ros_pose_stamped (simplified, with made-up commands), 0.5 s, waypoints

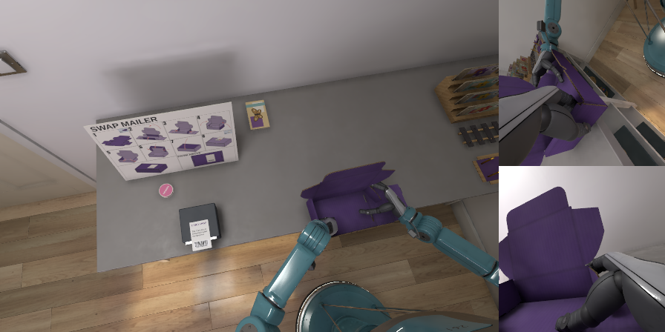R 514 -89 827, 39 83 -40, 90 -26 34, 81, tips 19 -1 124, 21 95 125, 4 95 125. L 473 112 831, 33 17 -93, 2 98 19, 17, tips 16 -47 123, 21 -78 125, 5 -79 125. Base. Camera 386 373 1812, 34 -11 -93, -31 -95 0
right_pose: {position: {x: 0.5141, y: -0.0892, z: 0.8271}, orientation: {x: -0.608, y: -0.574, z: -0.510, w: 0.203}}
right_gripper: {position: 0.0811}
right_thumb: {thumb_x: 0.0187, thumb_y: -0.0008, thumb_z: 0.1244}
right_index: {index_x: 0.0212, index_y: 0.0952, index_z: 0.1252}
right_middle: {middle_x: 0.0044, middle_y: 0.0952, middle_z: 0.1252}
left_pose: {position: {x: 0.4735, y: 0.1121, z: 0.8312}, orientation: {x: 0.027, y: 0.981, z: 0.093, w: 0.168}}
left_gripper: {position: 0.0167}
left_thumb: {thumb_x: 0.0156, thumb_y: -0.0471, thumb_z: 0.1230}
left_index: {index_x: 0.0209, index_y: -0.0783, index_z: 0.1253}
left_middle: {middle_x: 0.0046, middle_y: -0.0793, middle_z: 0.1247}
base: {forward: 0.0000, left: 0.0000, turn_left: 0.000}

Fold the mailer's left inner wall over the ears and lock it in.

right_pose: {position: {x: 0.5149, y: -0.0915, z: 0.8142}, orientation: {x: -0.608, y: -0.584, z: -0.504, w: 0.188}}
right_gripper: {position: 0.0820}
right_thumb: {thumb_x: -0.0094, thumb_y: -0.0020, thumb_z: 0.1194}
right_index: {index_x: 0.0213, index_y: 0.0946, index_z: 0.1253}
right_middle: {middle_x: 0.0044, middle_y: 0.0949, middle_z: 0.1252}
left_pose: {position: {x: 0.4745, y: 0.1107, z: 0.8308}, orientation: {x: 0.028, y: 0.981, z: 0.093, w: 0.167}}
left_gripper: {position: 0.0000}
left_thumb: {thumb_x: 0.0177, thumb_y: -0.0670, thumb_z: 0.1142}
left_index: {index_x: 0.0202, index_y: -0.0635, index_z: 0.1231}
left_middle: {middle_x: 0.0046, middle_y: -0.0764, middle_z: 0.1244}
base: {forward: 0.0001, left: -0.0002, turn_left: -0.001}
